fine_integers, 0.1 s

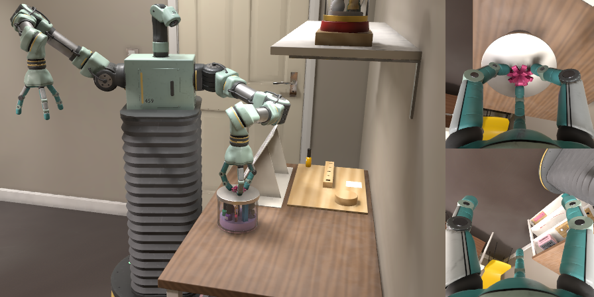R 355 -383 328, 0 0 -100, 0 100 0, 142, tips 0 -82 147, 71 41 147, -71 41 147. L 571 302 130, 0 0 -100, -58 81 0, 42, tips 0 30 145, 24 -14 144, -25 -15 144. Base. Camera 1986 242 730, -95 1 -31, 0 100 1
35464,-38266,32810,-4,-31401,-37,14210,0,-8182,14668,7069,4079,14675,-7069,4080,14674,57058,30190,12960,-9592,29896,9,4167,0,2966,14467,2385,-1382,14423,-2530,-1473,14449,0,0,0

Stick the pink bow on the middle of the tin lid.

35454,-38254,32822,-1,-31412,-30,14210,0,-8180,14669,7068,4079,14675,-7068,4079,14675,57086,30224,13066,-9594,29897,7,5128,0,3553,14692,3078,-1784,14655,-3105,-1763,14674,1,-3,0
